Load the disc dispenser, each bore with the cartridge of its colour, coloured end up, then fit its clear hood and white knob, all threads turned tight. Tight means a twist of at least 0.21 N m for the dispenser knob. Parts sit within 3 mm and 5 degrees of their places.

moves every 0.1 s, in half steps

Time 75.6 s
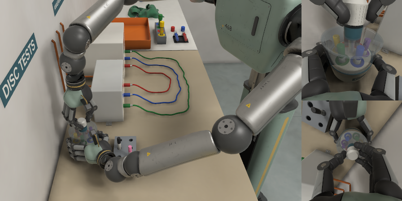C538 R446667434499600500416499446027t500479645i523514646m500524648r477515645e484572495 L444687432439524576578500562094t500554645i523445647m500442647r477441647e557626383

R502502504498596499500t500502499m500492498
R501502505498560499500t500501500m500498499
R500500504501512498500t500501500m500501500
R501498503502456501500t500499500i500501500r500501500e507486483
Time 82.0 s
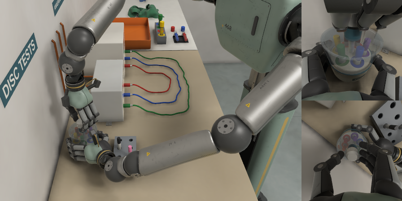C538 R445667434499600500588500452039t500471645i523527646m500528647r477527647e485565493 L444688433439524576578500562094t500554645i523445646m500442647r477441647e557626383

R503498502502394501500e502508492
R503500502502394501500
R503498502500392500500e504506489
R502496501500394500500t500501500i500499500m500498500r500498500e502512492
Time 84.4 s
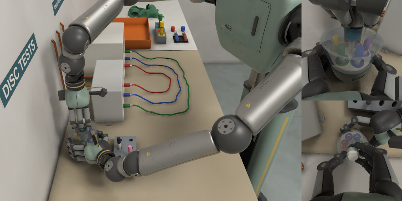C538 R445667435500600500512500401027t500480644i523515645m500524648r477515645e484572495 L444687433440524576578500562094t500554645i523445646m500442647r477441647e557626383

R502498504500610500500e503502490
R504498505500608500500e502506492
R504500505500606500500e502508492
R504500505498610499500e504504493
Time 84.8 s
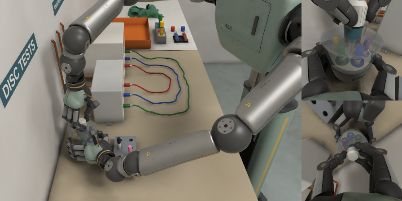C538 R446667434500600500436500423027t500480644i523515645m500524648r477515645e484572495 L444687433440524576578500562094t500554645i523445646m500442647r477441647e557626383

R502500504498608499500
R502500504500606500500e504508489
R502500504500602500500t500505498m500489497
R500500504500564500500t500502499m500496499
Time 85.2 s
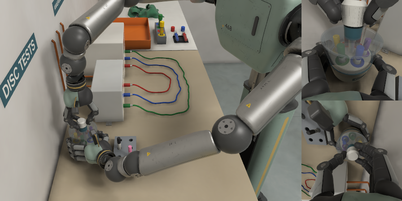C538 R446667434499600500401499486027t500479644i523515645m500524648r477514645e484573495 L444687432439524576578500562094t500554645i523445646m500442647r477441647e557626383

R499500506501514498500t500499500m500501500
R499498506500458500500i500501500r500501500
R500498504500414500500i500502500m500501500r500502500e507482488
R501498503502394501500t500499500m500502500
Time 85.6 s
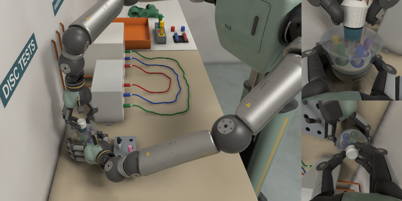C538 R445668435500600500414500449030t500478644i523516645m500525648r477516645e484572494 L444688432439524576578500563094t500554645i523445646m500442647r477441647e557626383

R504498500501392503500t500497500i500504500m500504500r500504500
R504498500500394500500t500493500i500508501m500505500r500509501
R502496504502394501500i500508501m500502499r500509501
R503496502502394501500t500496500i500507501m500499499r500507501
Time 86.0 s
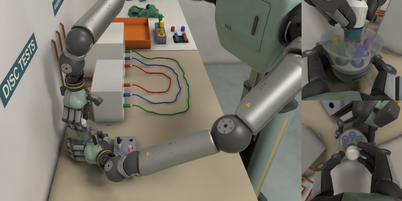C538 R445668434500600500476500403039t500472645i523524646m500529647r477524646e485567493 L444688433439524576578500562094t500554645i523445646m500442647r477441647e557626383

R503498502502392501500i500504501r500504501e505496491
R503498502500392500500r500503501e502508492
R503500502500392500500e501510494
R503500502502394501500i500501500e504508489
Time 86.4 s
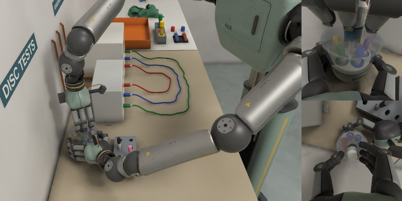C538 R445668434500600500554500416039t500471645i523526646m500528647r477527647e485566493 L444688433439524576578500562094t500554645i523445646m500442647r477441647e556626383

R503498502502392501500e504508489
R503496502502392501500e502506492
R502498504502394501500
R503498502502394501500e503504495
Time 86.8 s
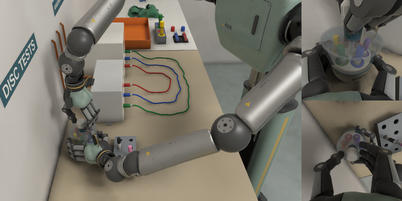C538 R445668435500600500596500471039t500471645i523527646m500528647r477527647e485565493 L444688433439524576578500562094t500554645i523445646m500442647r477441647e556626384

R504496500499392502500e502508497
R503500502502390501500e502510492
R502498501502394501500t500501500i500499500m500498500r500498500e503504490
R502498501502392501500t500504500i500496500m500494500r500495500e503506490
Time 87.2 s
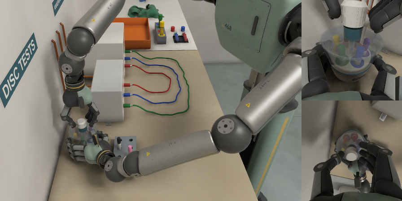C538 R445668434500600500582500557038t500472645i523527646m500527647r477526647e485565493 L444688432439524576578500562094t500554645i523445646m500442647r477441647e557626383

R503498499502400501500r500495500e504510489
R501498498500436500500t500504500i500496500m500494500r500495500
Rt500504500i500496500m500494500r500495500
Rt500504500i500496500m500499500r500496500
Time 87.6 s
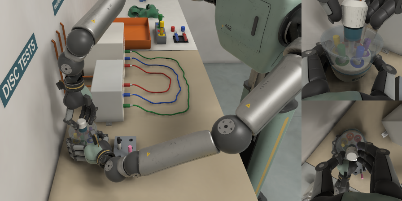C538 R445668434500600500555500583029t500476645i523522646m500522647r477520647e486566492 L444688432439524576578500562094t500554645i523445646m500442647r477441647e557626383

Rt500499500i500496500
R502498504500508500500t500502500i500499500m500496499
R502498504500544500500t500506498i500499499m500493498r500498499
R501498503500584500500t500511497i500498499m500492498r500496499
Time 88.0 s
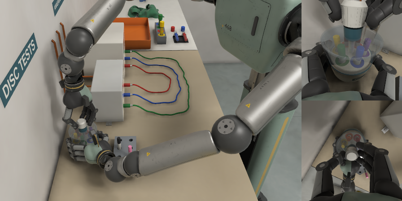C538 R445668434500600500572500569027t500477645i523519646m500522647r477518646e485567493 L444688432439524576578500562094t500554645i523445646m500442647r477441647e557626383

R501498503498604499500
R501498505498608499500i500497499m500491497r500496499
R503498506500608500500m500489497
R503498506500608500500t500508497i500498500m500488497e501516494
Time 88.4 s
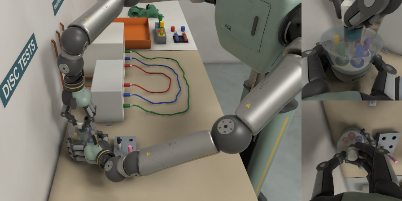C538 R444668434500600500600500496026t500479644i523516645m500523647r477514645e484572494 L444688433440524576578500562094t500554645i523445646m500442647r477441647e557626383

R503498506500608500500e501504494
R503498506498608499500i500499500r500499500e502506497
R504498505498608499500e499504497
R504498505500608500500e502500492
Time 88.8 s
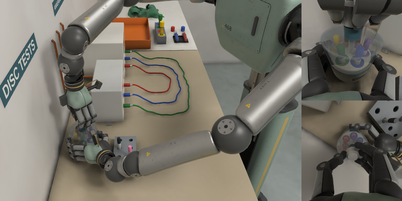C538 R445668435500600500566500425026t500479644i523516645m500523648r477513645e484572495 L444687432440524576578500562094t500554645i523445646m500442647r477441647e557626383

R504498505500608500500e501500494
R504498505500606500500e501502494
R504498505500608500500e502504492
R504498505500610500500e502506492
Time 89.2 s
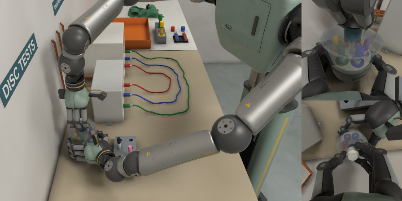C538 R445668435500600500493500400026t500479644i523516645m500523648r477513645e484572495 L444687433440524576578500562094t500554645i523445646m500442647r477441647e557626383

R504500505500608500500e499506495
R504500505500608500500e503504490
R504498505498608499500e504502493
R504500505498606499500e502506492 Le495500509
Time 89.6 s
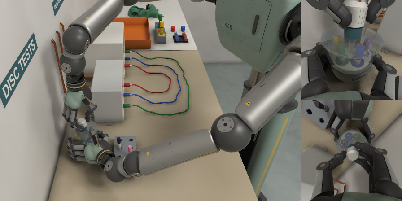C538 R446667434500600500423499436026t500480644i523516645m500524648r477513645e484572495 L444687432440524576578500562094t500554645i523445646m500442647r477441647e556625384

R502500504500608500500e504506489
R503500502500602500500t500505499m500490497
R500498504501560498500t500502500m500496499
R499500506501512498500t500499500m500501500
